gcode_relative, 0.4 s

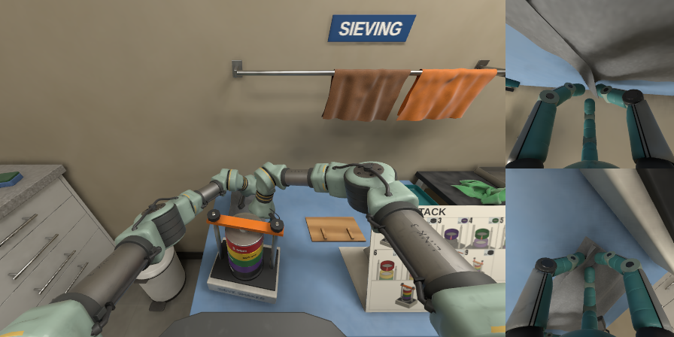R 544 -19 821, -12 12 -99, -3 99 13, 18, tips 0 -17 146, 15 9 147, -15 8 147. L 750 -34 835, 53 -51 -68, 13 84 -53, 18, tips 0 17 147, 15 -8 147, -15 -9 146. Base. Head 0 36. Camera 116 0 1421, 81 0 -59, 0 -100 0

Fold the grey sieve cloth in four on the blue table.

T1 G91 G1 X-0.8 Y-16.0 Z0.7 A-0.6 B-0.5 C0.0 S20.2
T2 G91 G1 X-0.1 Y-10.3 Z0.6 A-2.1 B-1.4 C0.0 S20.2
T2 M100 (index) 1.3 -0.6 -0.2
